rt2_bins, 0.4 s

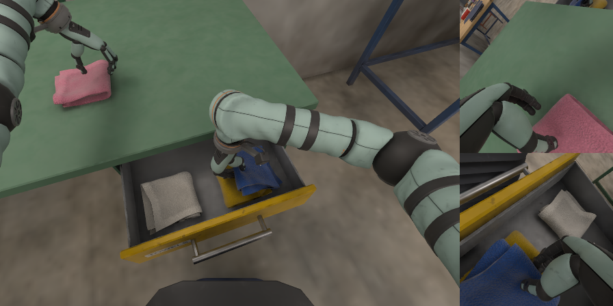R 446 -16 754, 17 -47 -87, -29 82 -50, 13, tips 13 24 104, 18 49 106, 3 51 105. L 678 343 871, -9 24 -97, -34 90 25, 46, tips 13 -10 104, 17 -68 105, 3 -69 105. Base. Head 0 45. Camera 197 1 1253, 52 0 -86, 0 -100 0

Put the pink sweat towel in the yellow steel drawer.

0 128 128 128 128 128 128 114 128 125 128 128 133 128 128 133 128 129 129 115 128 128 128 109 128 128 128 128 128 128 128 128 128 128 128 128 128 128
